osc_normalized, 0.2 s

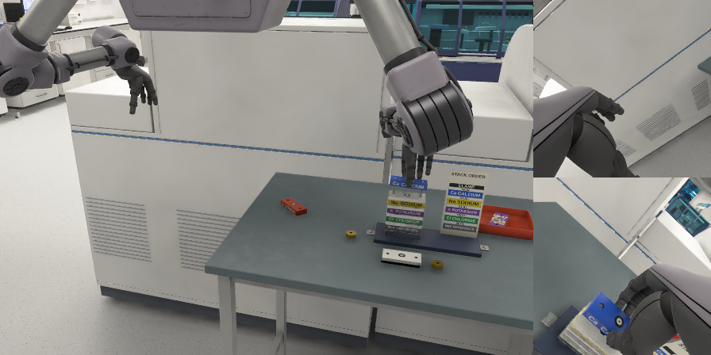R 316 -384 171, 0 -3 -100, 100 7 0, 30, tips 15 25 124, 23 70 125, 5 69 126, -12 65 121, -31 63 110. L 397 395 289, 0 0 -100, -100 0 0, 96, tips 15 12 123, 26 -105 124, 5 -106 125, -16 -106 122, -40 -102 103. Base. Camera -837 -344 628, 89 26 -38, 27 -96 -1

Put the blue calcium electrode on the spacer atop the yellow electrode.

[0.001, -0.002, -0.049, 0.000, 0.002, 0.010, 0.71, 0.000, 0.000, 0.000, 0.000, 0.000, 0.000, 0.000, 0.000, 0.000, 0.000, 0.000, 0.000, 0.000, 0.000, 0.000, 0.000, 0.000, 0.000, 0.000, 0.000, 0.000, -1.00, 0.000, 0.000, 0.000, 0.000, 0.000, 0.000, 0.000, 0.000, 0.000, 0.000, 0.000, 0.000, 0.000, 0.000, 0.000, 0.000, 0.000, 0.000]
